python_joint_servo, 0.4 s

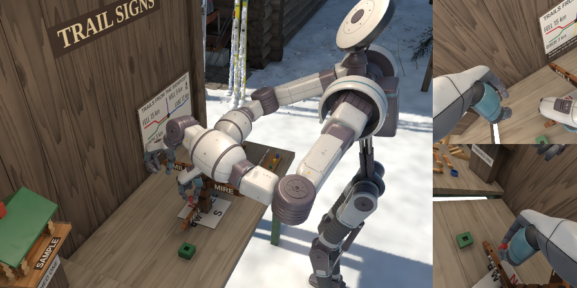R joints 78 -13 -89 74 37 -70 59, 580 454 214, -1 -1 -100, 84 55 -1, 3, tips 22 41 152, 24 73 154, 9 56 79. L joints 37 81 -16 105 72 -66 20, 628 561 424, 0 0 -100, -100 -1 0, 26, tips 21 -35 153, 30 -81 155, 6 -81 154. Torso joints 552. Base. Camera -112 1559 1347, 38 -74 -56, -90 -43 -3
right.servo_j([1.366, -0.234, -1.547, 1.289, 0.641, -1.213, 1.035])
right.gripper.move(0.003)
right.move_thumb(0.022, 0.041, 0.152)
right.move_index(0.024, 0.073, 0.154)
right.move_middle(0.009, 0.056, 0.079)
left.servo_j([0.639, 1.406, -0.284, 1.838, 1.257, -1.160, 0.347])
left.gripper.move(0.026)
left.move_thumb(0.021, -0.035, 0.153)
left.move_index(0.030, -0.081, 0.155)
left.move_middle(0.006, -0.081, 0.154)
torso.move(0.552)
base.move(0.000, 0.000, 0.000)

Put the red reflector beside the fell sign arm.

right.servo_j([1.293, -0.288, -1.596, 1.124, 0.563, -1.109, 1.070])
right.gripper.move(0.000)
right.move_thumb(0.023, 0.052, 0.149)
right.move_index(0.026, 0.061, 0.150)
left.servo_j([0.637, 1.406, -0.284, 1.838, 1.258, -1.158, 0.348])
